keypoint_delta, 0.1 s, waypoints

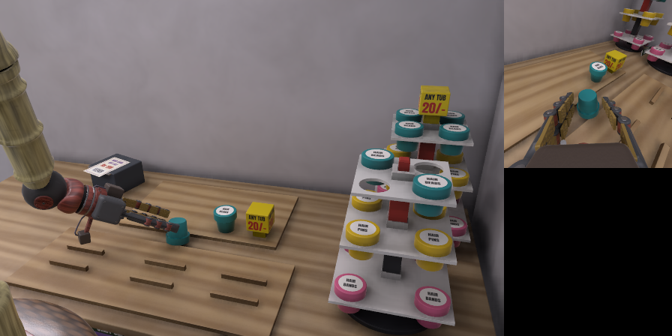R -229 552 872, 73 56 39, 54 -13 -83, 60. Base. Camera 618, -2 43 90, 100 4 0

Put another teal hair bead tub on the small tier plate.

R507505502498500502498502502 B500501500
